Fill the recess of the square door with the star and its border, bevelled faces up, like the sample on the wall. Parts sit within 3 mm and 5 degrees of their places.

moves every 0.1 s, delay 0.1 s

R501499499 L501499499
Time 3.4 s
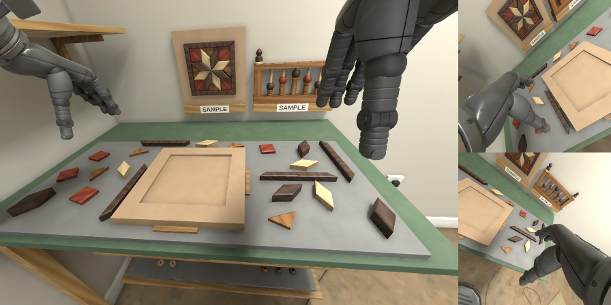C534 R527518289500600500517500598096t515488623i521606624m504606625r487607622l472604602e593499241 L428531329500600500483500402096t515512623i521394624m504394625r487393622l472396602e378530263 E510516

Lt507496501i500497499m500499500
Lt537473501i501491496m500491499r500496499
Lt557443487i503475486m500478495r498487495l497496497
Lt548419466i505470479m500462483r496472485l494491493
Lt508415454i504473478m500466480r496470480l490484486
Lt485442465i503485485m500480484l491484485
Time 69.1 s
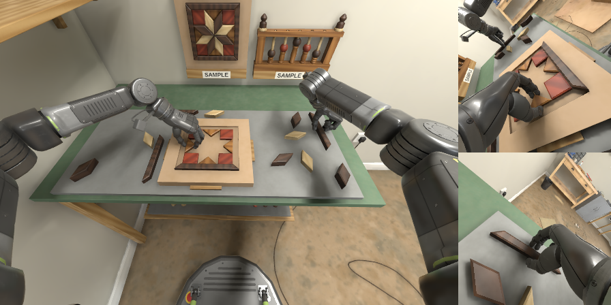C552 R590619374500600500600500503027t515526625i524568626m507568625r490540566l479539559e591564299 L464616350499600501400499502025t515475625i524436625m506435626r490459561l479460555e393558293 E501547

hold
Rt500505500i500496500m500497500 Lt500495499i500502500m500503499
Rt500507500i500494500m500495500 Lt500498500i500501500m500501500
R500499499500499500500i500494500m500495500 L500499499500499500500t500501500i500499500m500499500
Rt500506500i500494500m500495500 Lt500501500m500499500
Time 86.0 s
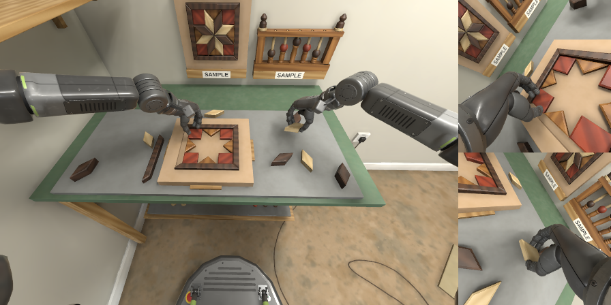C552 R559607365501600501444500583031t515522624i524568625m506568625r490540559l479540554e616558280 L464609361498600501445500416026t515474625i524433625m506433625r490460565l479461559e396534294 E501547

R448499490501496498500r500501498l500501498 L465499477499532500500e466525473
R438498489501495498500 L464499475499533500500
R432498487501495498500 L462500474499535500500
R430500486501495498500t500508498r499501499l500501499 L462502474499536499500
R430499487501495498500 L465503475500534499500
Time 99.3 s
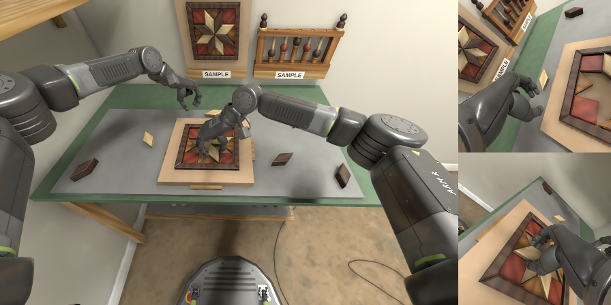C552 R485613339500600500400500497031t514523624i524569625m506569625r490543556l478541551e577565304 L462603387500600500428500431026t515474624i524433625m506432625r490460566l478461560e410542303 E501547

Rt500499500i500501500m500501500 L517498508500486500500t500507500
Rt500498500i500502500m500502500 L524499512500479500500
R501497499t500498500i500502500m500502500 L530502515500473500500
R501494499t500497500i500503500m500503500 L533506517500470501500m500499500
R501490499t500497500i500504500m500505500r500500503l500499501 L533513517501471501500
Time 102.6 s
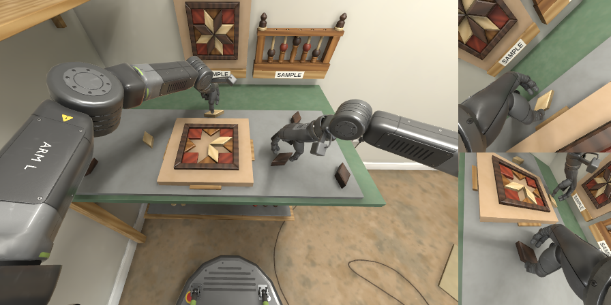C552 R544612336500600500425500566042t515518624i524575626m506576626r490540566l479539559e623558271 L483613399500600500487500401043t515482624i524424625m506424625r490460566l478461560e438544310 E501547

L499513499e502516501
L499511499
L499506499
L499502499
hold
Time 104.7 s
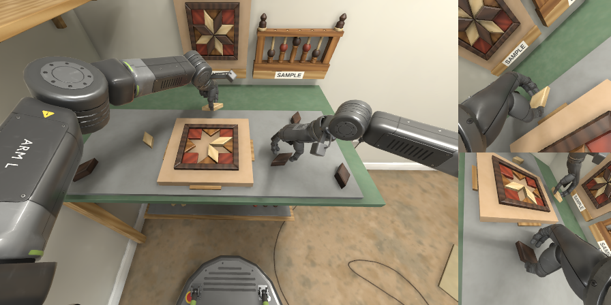C552 R544613336500600500425500566042t515518624i524575626m506576626r490540566l479539559e623558271 L482607395499600500488500401031t515476624i524430626m506430626r490460561l479460556e434541309 E501547

L486498443499497502500r500499497l500499498e459477487
L485499436499497502500e462474485
L484500431498496503500r500499497l500499498e466477483
L485500432498496503500e471480483
L486500438498496503500r500499498l500499498e476485485
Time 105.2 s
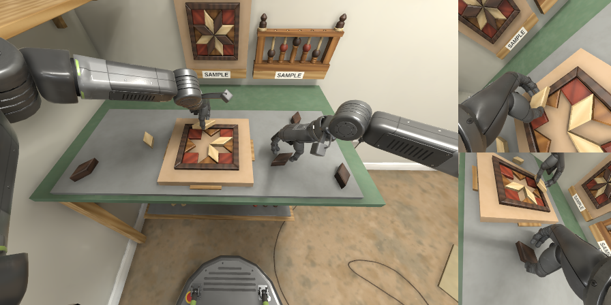C552 R545613336500600500425500566042t515518624i524575626m506576626r490540566l479539559e623558271 L475607366495600498494498400031t515476625i524430625m507431626r490459557l478459553e415529303 E501547

L487502446498497502500e482491488
L491501462499498502500e488494492
L494502476e495497496
L497500489499499501500
hold
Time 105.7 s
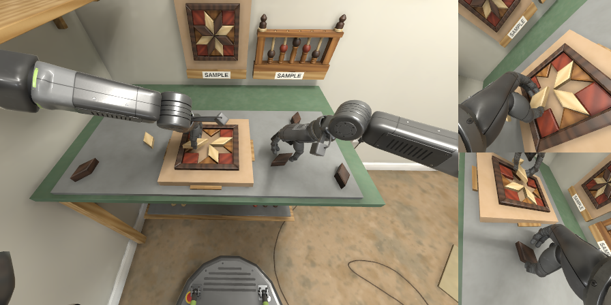C552 R545613336500600500425500566042t515518624i524575626m506576626r490540566l479539559e623558271 L470608346493600498498497400031t515476625i524430625m507431626r490458556l478458551e406524297 E501547

L500499499
hold
hold
R499502499500499500500 L499503499499501500500
R499505500 L499506500499502501500
R499508500 L501506501
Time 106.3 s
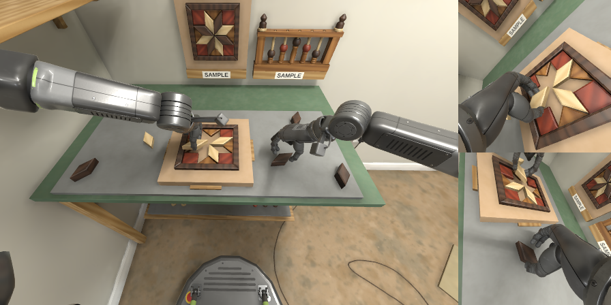C552 R544613336500600500425500566042t515518624i524575626m506576626r490540566l479539559e623558271 L470608345492600496498496400031t515476625i524430625m507431626r490458556l478458551e406524297 E501547

R500508500 L503503502
R500507499 L502503501500500498500
R500505498 L500505499501500496500
L496507497502500495500
L495507497503500494500
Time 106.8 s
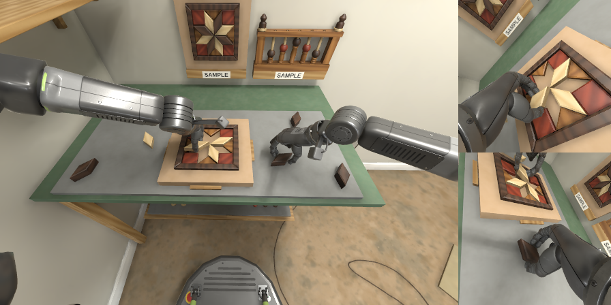C552 R544617336500600500425500566042t515518624i524575626m506576626r490540566l479539559e622560271 L471612346494600496497496400031t515476625i524430625m507431626r490458556l478458551e406527298 E501547

hold
hold
hold
Lt501492498r500499500
L499499499
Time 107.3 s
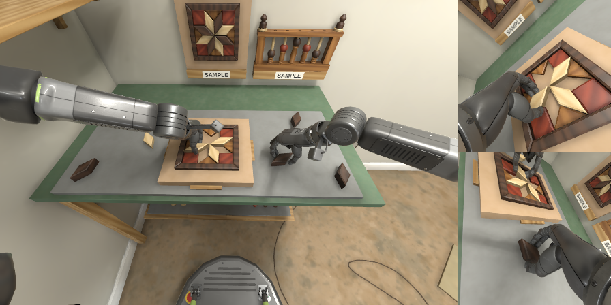C552 R545617336500600500425500566042t515518624i524575626m506576626r490540566l479539559e623560271 L470614346499600498497498400031t515476625i524430625m507431626r490458556l478458551e403529297 E501547

Rt500505500i500494500m500494500 Lt501496499i500501500m500502499
Lt499500500i500501500m500501500r500501500
Rt500505500i500494500m500494500 Lt500501500i500499500m500499500
Rt500504500i500494500m500494500 Lt500501500i500498500m500498500
Rt500501500i500499500m500499500 L500498499t500502500i500497500m500497500
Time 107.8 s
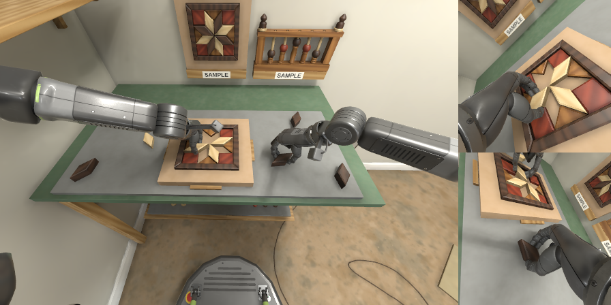C552 R545617336500600500425500566033t515522624i524570626m506570626r490540566l479539559e623560271 L470614346499600498497498400033t515478624i524430625m507430626r490458556l478458551e403529297 E501547

Rt500505499i499498499m500498499r500500499 L500495499t500503500i500497500m500497500
R499496499t501510498i499496499m500497498r500500497l500500497 L499492499t500504500i500497500m500496500r500502502l500501501
R499489499t501509498i499496499m500496498 L498489500r500501506l501502505
R499480499t501509498i499495499m500495498r500500497l501500497 L491489502500503500500r500501505l500501504
R500473499i499494499r500500497l501501498 L480491505500507500500l501502504
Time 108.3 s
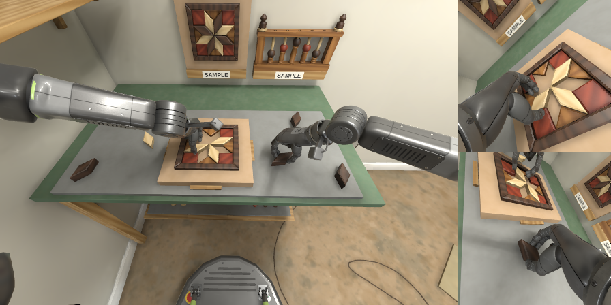C552 R544616336500600500425500566031t515523624i524569626m506569625r490540563l478540557e623559271 L470611346499600498497498400042t515482624i524425625m507425626r490460559l478460553e402528296 E501547

R495472500500502500500m500495499l501501498 L463495510500513499500r500500502l501502503e464510477
R488479501500505500500i500495499r500500497l500500498 L447498515500518499500r500500502l501501503e452518467
R479488503500509499500l500500498 L438500517501521499500r500500502e452524463
R470494505500513498500r500501497l500500498 L440501516501521499500r500500502e464516467
R464498505500516498500 L444501516501521500500r500500502l500500501
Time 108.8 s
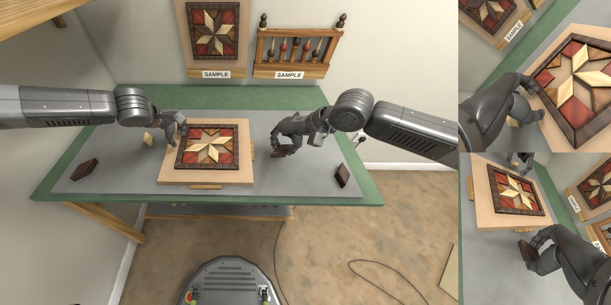C552 R541605337500600500429500570030t515523624i524568626m506569625r490540559l479540553e621556274 L451609352499600498473498404043t515482624i524425625m507424626r490460564l479462558e385533284 E501547

R455499507500521498500r500501498l500501498 L446502516502520500500
R445501509499526498500 L448506515501519500500e484527484
R436499511500530498500e434501553 L458506512501516500500e488531489
R434498511501531497500r500502499e422498549 L470506508501512500500e493524496
R439497509501529497500e420497539 L486502503501507500500
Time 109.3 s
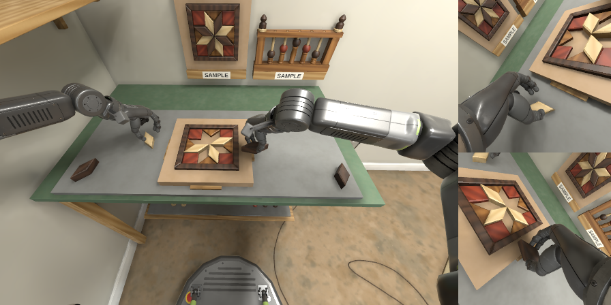C552 R516606341504600498461504592030t515523624i524568626m506569625r490541557l478541551e600556295 L425612360500600499444499417043t515482624i524425625m507424626r490460565l479462559e375543274 E501547

R446499507501526497500e424499528 L496499500
R461501504501520498500e441501516
R475500503501513499500e460501508
R488500501501507500500e480500503
R496501500
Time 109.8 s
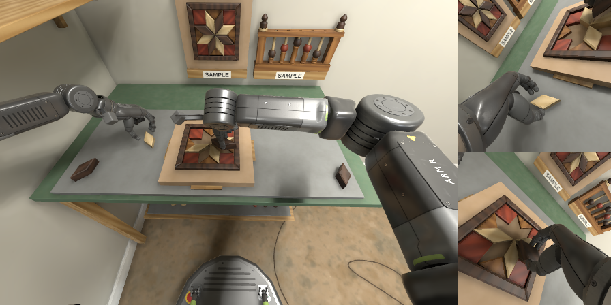C552 R493606345507600497500503600030t515523624i524568626m506569625r490543556l478541551e568556307 L422613361501600500439500421043t515482624i524425625m507424626r490460565l479462559e375546273 E501547

hold
R501499499
L500499499
hold
hold
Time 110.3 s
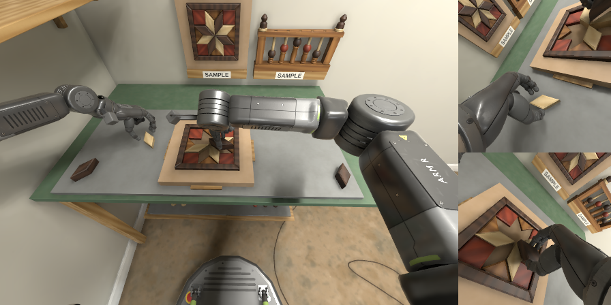C552 R491606345507600497503503600030t515523624i524568626m506569625r490543556l478541551e566556308 L421613361500600500439500421043t515482624i524425625m507424626r490460565l479462559e375546274 E501547

R502499499 L502498499
R503499499
hold
hold
hold
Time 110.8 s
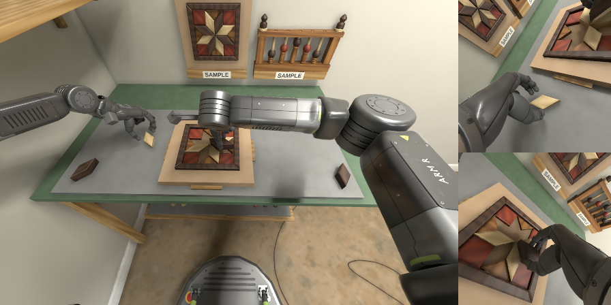C552 R492606345507600497502503600030t515523624i524568626m506569625r490543556l478541551e567556308 L421613361500600500439500421043t515482624i524425625m507424626r490460565l479462559e375546274 E501547

R501502499500502500500 L501503499
R501505499501503500500 L502508499500500501500
R499505500501503500500 L502512499
R497503501500501501500 L501513499
R498503500501500502500 L501511499
R501505499502500503500 L501506499
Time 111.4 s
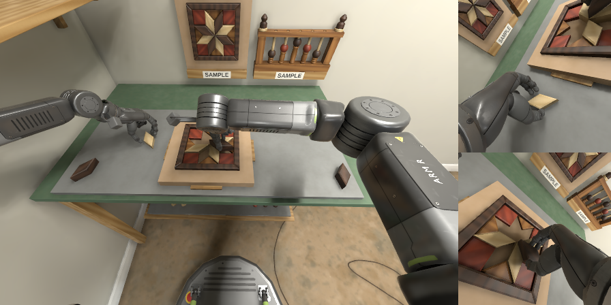C552 R491608346507600497506502600030t515523624i524568626m506569625r490543556l478541551e565557308 L422617361499600500439499421043t515482624i524425625m507424626r490460565l479462559e376548275 E501547

R505507498502500505500
R506507497502500506500 L501500499
R505504498 L501499499
hold
hold
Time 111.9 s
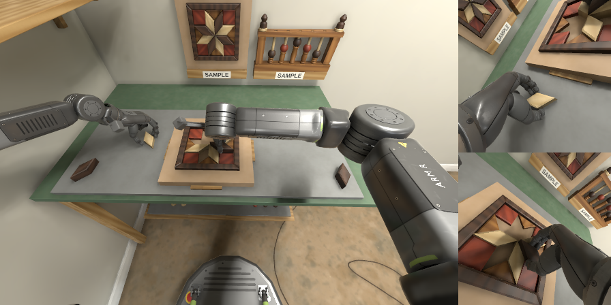C552 R492611345499600500505500600030t515523624i524568626m506569625r490543556l478541551e570561307 L422620361499600500439500421043t515482624i524425625m507424626r490460565l479462559e376548275 E501547

hold
Rt500505499i500498499m500498499 Lt500495500i500505500m500506500
R501500499t500501500i501500500m500500501
Rt500499500i500501500m500501500 Lt500495500i500505500m500506500
R501499499t500499500i500502500m500502500 Lt500496500i500505500m500506500
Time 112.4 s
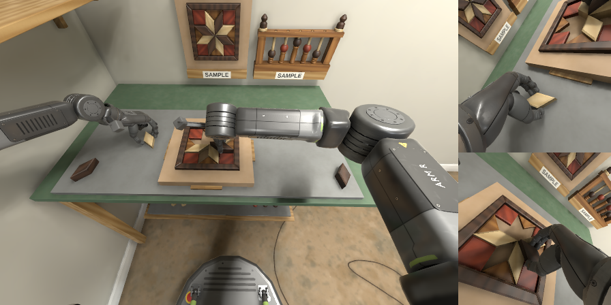C552 R492612346500600500506500600032t515522624i524568625m506569626r490543556l478541551e570561307 L422620361500600500439500421035t515479624i524429625m507429626r490460565l479462559e376548275 E501547

R501497499t500498500i499503500m500503500 Lt500501500i500505500m500501500
R501494499t500498500i500504500m500504500 L501497499t500497500i499501500m500502499
R501490500t500496500i500506500m500506500r500500503l500500502 L501491499t500491498i499502499m499503498r500499498l500499499
R504489501500499500500t500498500r500499504l500499503 L501482499t501489498m499504498r500500497l501500497
R513490505500496500500r500498507l501498506 L501472499t501489498i500505499m500505499l501499497
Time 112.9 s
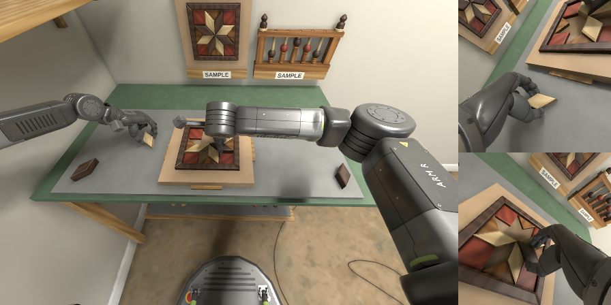C552 R492610345500600500506500600040t515518624i524573625m506574626r490543557l478541551e570560307 L422619361499600500439499421032t515478625i524431626m506431625r490460565l479461559e376548275 E501547

R524493511500493501500 L502467499r500500497
R538496520500489501500r499501503l500500503e539495490 L508471499t500491498r499500497l500500498
R550498526500485500500r500500502l500500502e548495485 L517481499500501500500i499505499l500500498e504490504
R558499530500482500500r500500502l500500502e551496480 L532491499501503501500r500500497l500500498
R562499533500481500500e548498477 L547495499502504501500
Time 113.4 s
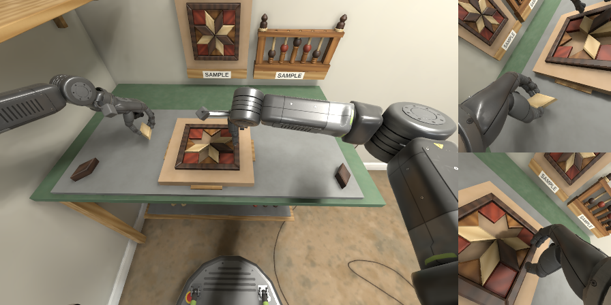C552 R506607353500600500491500600043t515517624i524576625m506576626r490541564l478540558e584557303 L424606361500600500439500421031t515477624i524431626m507431626r490460560l479461555e375544274 E501547

R562498533501481500500r500499501e540498478 L560498499502504501500r500499497l500499498
R562499532501481500500e532499480 L566499499502505501500
R561499532500480500500 L569499499503506501500
R562499533500480500500 L568498499503505501500r500499499l500499499
R561501533501480500500 L562500498502504501500
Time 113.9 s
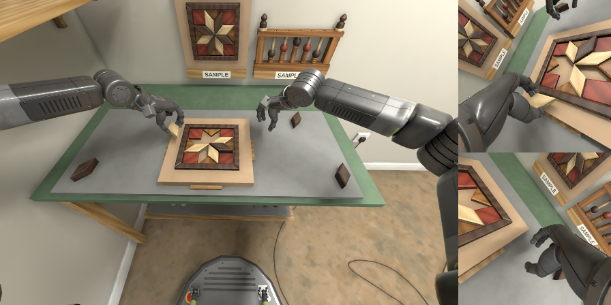C552 R536607370500600500459500591043t515517624i524576625m506576626r490540566l478539559e603557293 L453605361498600504432501426031t515477624i524431626m507432626r490459557l478460552e385539286 E501547

R561503532501481500500 L554500499502504501500e534495526
R554507529501482500500 L538501499502503501500r499498499l500499499e524497517
R547510525500484499500 L524500499502502500500e517497511
R532510517501489499500 L509500499e508499505
R520507510501493499500 Le503501502
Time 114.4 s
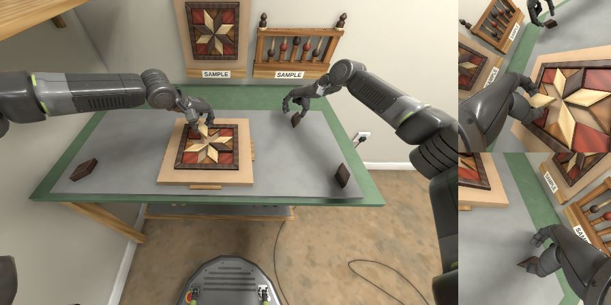C552 R564610385499600499433500574043t515517624i524576625m506576626r490540566l478539559e600561294 L476606360496600507428502430031t515477624i524431626m507432626r490457556l478458551e398537296 E501547

R509504503
L499499498
hold
hold
hold
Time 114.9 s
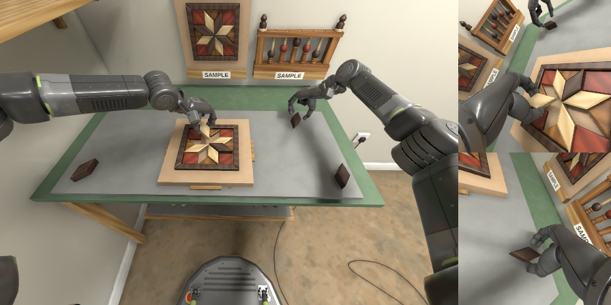C552 R570613388500600500428500570043t515517624i524576625m506576626r490540566l478539559e595562297 L477606361497600507428503430031t515477624i524431626m507432626r489457556l478458551e399537297 E501547

hold
hold
R498498499 L499499499
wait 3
R499502499500499500500 L499503499500501499500
R499505499 L499507500500502499500
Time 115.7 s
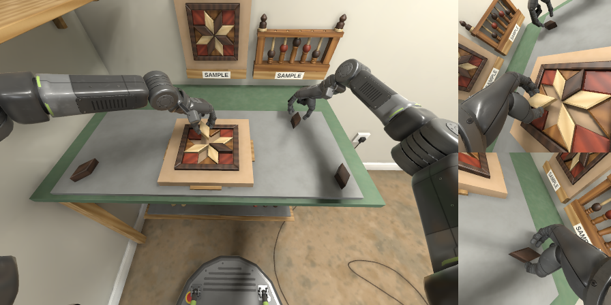C552 R570613389500600500429500570043t515517624i524576625m506576626r490540566l478539559e595562297 L477606361497600507428503430031t515477624i524431626m507432626r489457556l478458551e399537297 E501547

R499508499 L499509500
R500509499 L500507499
R500507498 L501505496
R500504498 L502503494499500500500
L501503496498500499500
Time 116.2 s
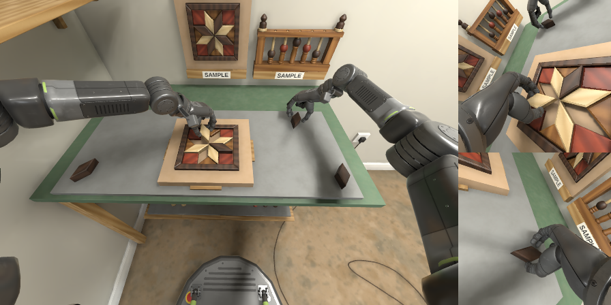C552 R570617389500600500428500569043t515517624i524576625m506576626r490540566l478539559e594564297 L477610361498600507427503432031t515477624i524431626m507432626r489457556l478458551e399540297 E501547

L499505499497500498500
L498507502495500498500
L498507503495500498500
R500499499 L499504502
L499501500499500499500
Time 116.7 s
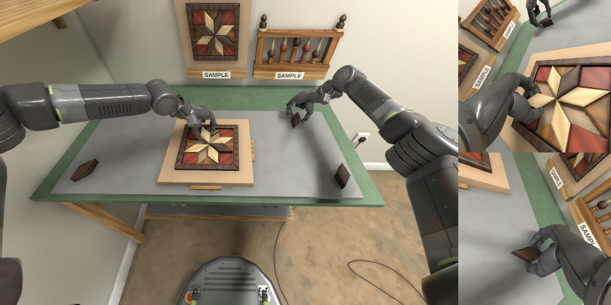C552 R570617389500600500428500569043t515517624i524576625m506576626r490540566l478539559e594564297 L477614361500600501427501432031t515477624i524431626m507432626r489457556l478458551e400543298 E501547

hold
hold
Rt500503500i499497500m500497500 Lt501493499i500503499m499504499
Rt500505500i499495500m500495500 Lt500498500i500501500m500501500
Rt500505500i500495500m500495500 L500499499t500501500i500499500m500499500
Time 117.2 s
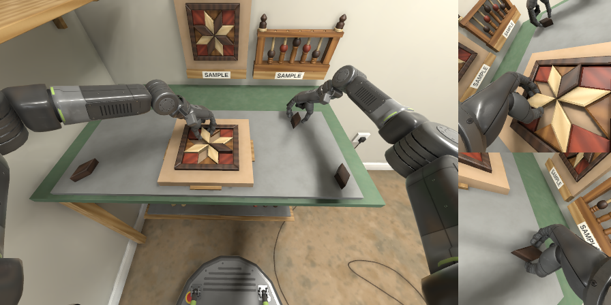C552 R570617389500600500428500569042t515518624i524575625m506576625r490540566l478539559e594564297 L477614361501600500427501432031t515477624i524431625m506432626r489457556l478458551e399543298 E501547

Rt500504500i500495500m500495500 Lt500501500i500499500m500498500
Rt500504500i500495500m500495500 L500495499t500501500i500498500m500498500
R499497499t500499500i500498500m500494500 L500491499t500502500i500497500m500497500
R499490498t501504499m500499499 L499486499t500504500i500495500m500494500r500501501l500501501e500491499
R500482498t501509498i500498499m500498498r500501498l501500498 L496483498500498500500t500502500r500501502l501503503
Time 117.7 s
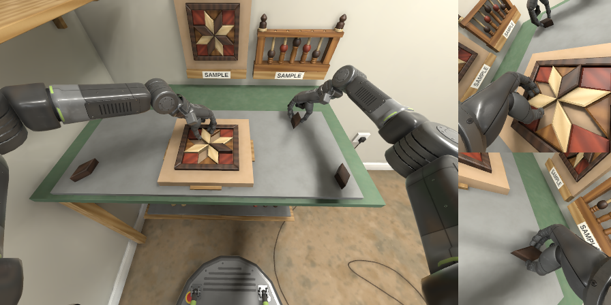C552 R570617389500600500428500569032t515521625i524569626m506569626r490540566l478539559e594564297 L477613361501600500427500432036t515480625i524429626m506429626r489457556l478458551e399543297 E501547

R500472498t501511498i500497499r500500497 L487485494500494500500m500497500r500502506l500501503
R498468498i499495499m500496499r500500497l501500497 L475490490500489500500r500501504l501501505
R491471496t500508499r500500497 L458495484500482500500r501503504l501501504
R483480494r500500497l500500498 L446498480500477500500r500501505l500500503
R468490488501500500500r500500497l500500498e508496496 L438499477499473500500l500500502e462497463
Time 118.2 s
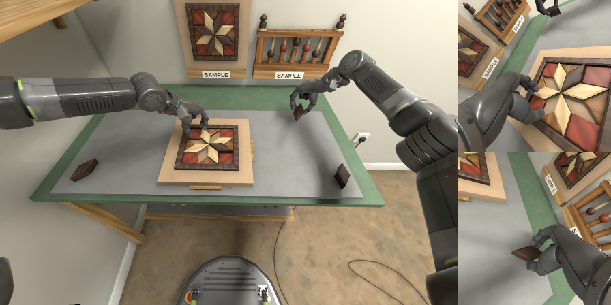C552 R569606388500600500428500569031t515523624i524569625m506569625r490540562l479539556e596559296 L467607357501600500438500422042t515482625i524425626m506424626r490460561l478460556e392537291 E501547

R454496484501501500500e508497495 L436500476499471501500r500499503e464500460
R441499479501501499500r500501497l500501498e504499497 L434499476499470501500l501500501e465504457
R435499477502501499500e498498502 L434499476500471500500l501500501e468509456
R431499476e492496505 L433499476500471500500e472511454
R430499475502501500500r499501498l500501498 L433500475499470501500l500501501
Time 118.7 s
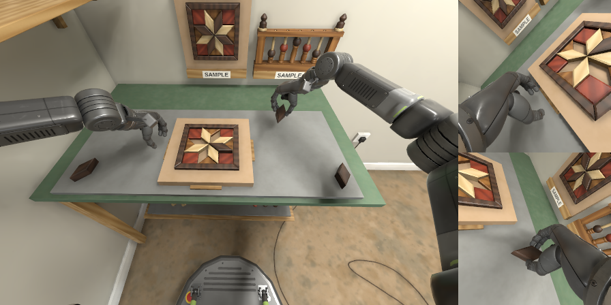C552 R545603381501600502429500570031t515523624i523569625m506569625r490541558l479540553e599557295 L435607346501600500482500402042t515482625i524425626m506424626r490460566l479460559e373538270 E501547

R431498476 L435499476499470501500
R431499476502501500500 L435500476499471501500
R432499476i500496499r500502499e468495516 L435501476499471501500
R433499476502501500500e464494516 L436504476499471501500
R439499478e464495514 L442507478500473501500
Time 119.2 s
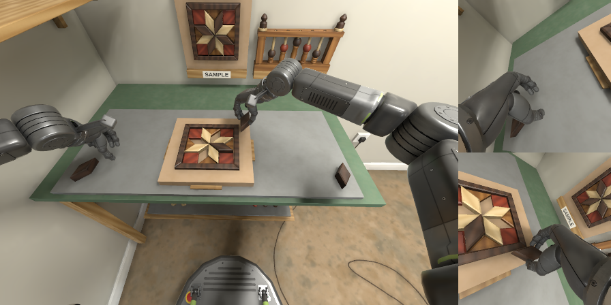C552 R510603369502600505430498571031t515523624i524569625m506569625r490542556l478541551e588555301 L402607335501600500533500406042t515482625i524425626m506424626r490460566l478461560e363546247 E501547

R449500481501501500500 L450510482500477501500
R463501486501501500500 L465510487500484501500
R477501491 L478508491499490501500
R491500496 L491504495
hold
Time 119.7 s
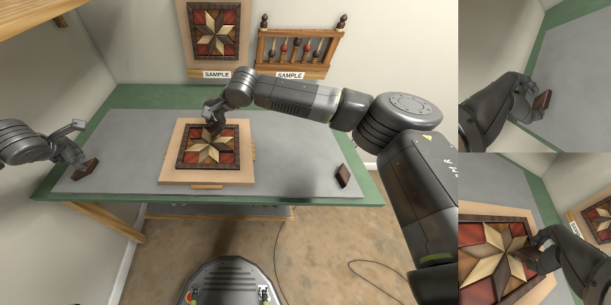C552 R487604361503600507431497572031t515523624i524569625m506569625r490543556l478541551e574554307 L380612327500600500564500423042t515482625i524425626m506424626r490460566l478461560e362551236 E501547

hold
R501499499
hold
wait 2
R502499499 L502498500
R503499499 L503498500
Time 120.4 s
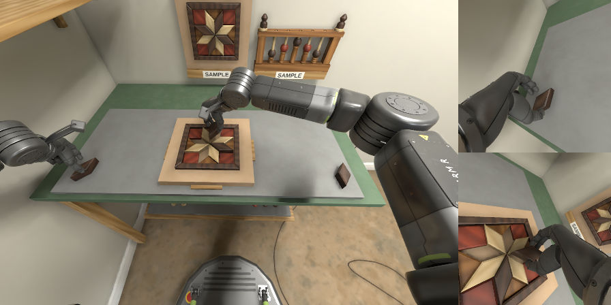C552 R486604361503600507431497572031t515523624i524569625m506569625r490543556l478541551e574554307 L379613326500600499565500424042t515482625i524425626m506424626r490460566l478461560e362551236 E501547

hold
hold
hold
R500503499499501500500 L500502499501499500500
R501506499498501501500 L500505499
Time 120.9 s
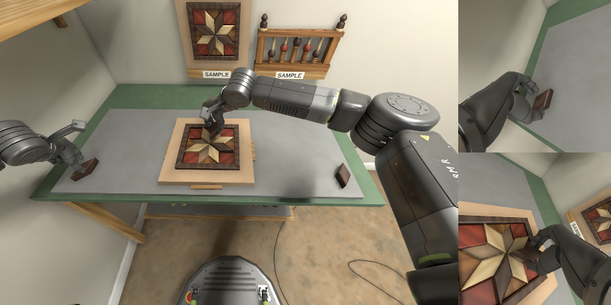C552 R486604361503600507431497572031t515523624i524569625m506569625r490543556l478541551e574554307 L379613327500600499565500424042t515482625i524425626m506424626r490460566l478461560e362551237 E501547

R501508499 L500508499
R501507499 L501508499
R500505497 L501506499
R499503496 L501504499
R500503497499500501500
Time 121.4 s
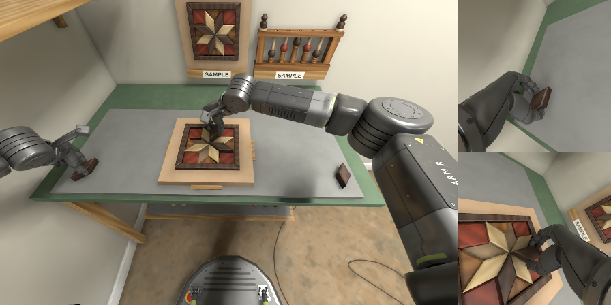C552 R486608360502600505431498573031t515523624i524569625m506569625r490543556l478541551e574557306 L379617327500600500565500424042t515482625i524425626m506424626r490460566l478461560e362551237 E501547

R501505499497500502500
R503506502495500502500
R503506503495500502500
R502503502497500502500
hold
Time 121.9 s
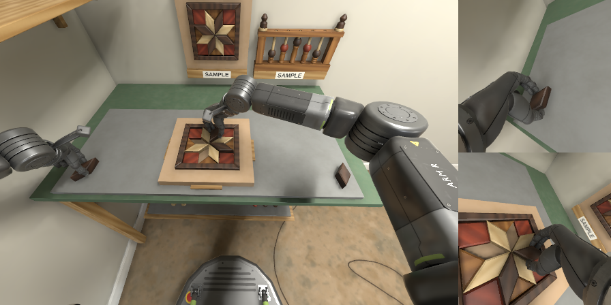C552 R486611361499600499431500573031t515523624i524569625m506569625r490543556l478541551e573559306 L379617327500600500565500424042t515482625i524425626m506424626r490460566l478461560e362551237 E501547

hold
hold
R501499499t500505499i500498499m500498499 Lt500494500i500506500m500506500
Rt499500500i500499500m500499500
Rt500499500i500501500m500501500 Lt500495500i500506500m500506500
Rt500498500i500502500m500502500 Lt500499500i500506500m500506500
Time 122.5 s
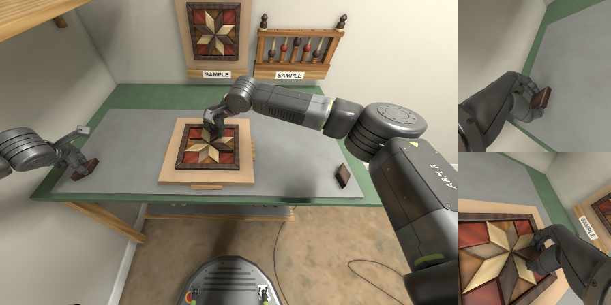C552 R486611361498600498431500573032t514522625i524569625m507569625r490543556l478541551e573560306 L379617327500600500565500424033t515477625i524430626m506429626r490460566l478461560e362551237 E501547

R501496499t500498500i500503500m500503500 Lt500497499i499502499m500502499
R501494499t500497500i500503500m500503500 L501497499t500492498i499502499m500502498r500500498l501499499
R502491499t500497500i500504500m500505500r500499502l501498502 L501490499t501488498i499503499m500502498r500500497l501500497
R505490498r500498506l500498505 L501482499t501490498m500504499r500500497l501500497
R515491494t501499500i500502500m500502500r500499504l500498505 L501472499r500500497l501500497
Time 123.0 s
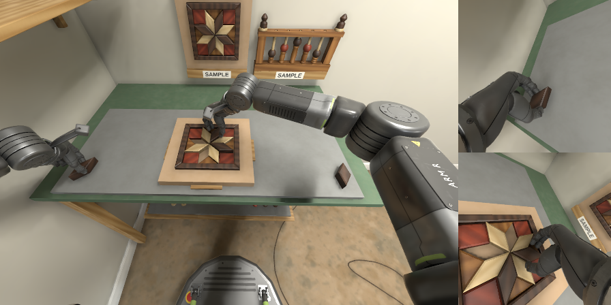C552 R487609361498600498431500573041t514518625i524574625m507575625r490542557l479540552e574559306 L379615327500600500565500424031t515476624i524431625m507430625r490460564l479461558e362551237 E501547

R527494489500499500500r500497504e526494493 L502467500500501500500i500505499r500500497
R544497483500498500500r500498504l501500502e542495486 L508472501500503500500t501492499r500500497l500500498
R558498477500498500500l501500502e554497478 L517481504500507500500
R568499473500498500500r500500502e561499470 L531490508500514501500i499505499r500500497l500500498
R571499472500497500500r500500502l500500502 L544495512500520501500
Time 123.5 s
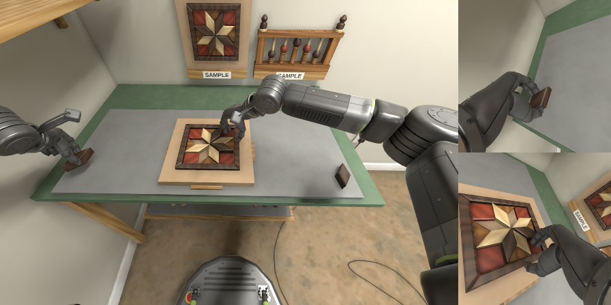C552 R506608354499600499430500571043t515518625i524575625m507576625r490539564l479539558e590557301 L383604328500600500560500420031t515476625i524431625m507431625r490460560l479461554e362550237 E501547

R571499472500497499500 L556498516501525501500r500499498l500499498
R571499472500497499500r500501501 L563499518501529501500
R571499472 L566499519500531502500
R572499472499497500500e545495443 L566499519500531502500t501491498r499499499l500499499e513485542
R572500472499497500500e538493442 L566499519500530502500e517484543
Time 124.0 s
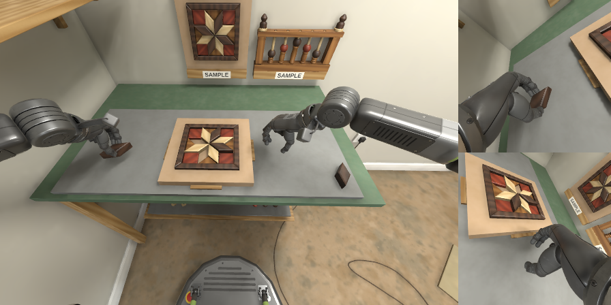C552 R541607340499600500427500568043t515518625i524575625m507576625r490540566l478539559e618557278 L412603337497600501517501401031t515477625i524431625m507431625r491459558l479460552e364546251 E501547

R572500472500497500500e532492440 L566498519500530501500e520485544
R572501472500497500500 L566499519500531501500r500499499l500499499e524488545
R570503473 L566498519500531501500e528488545
R564508475500498499500 L566499519499531502500e533490545
R555510478500498499500 L565499519499530502500e536492544
